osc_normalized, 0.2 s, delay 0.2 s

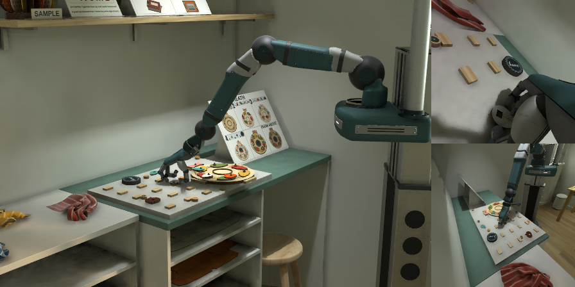R 716 -80 22, 1 7 -100, 97 -24 -1, 25, tips 16 19 106, 16 74 108, 6 44 74. Base. Camera 355 1946 676, 10 -97 -24, -99 -10 0

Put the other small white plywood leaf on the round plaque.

[0.000, 0.000, 0.000, 0.000, 0.000, 0.000, 0.61, 0.006, 0.025, 0.000, 0.005, -0.034, -0.002, 0.000, 0.000, 0.000, 0.000, 0.000, 0.000]
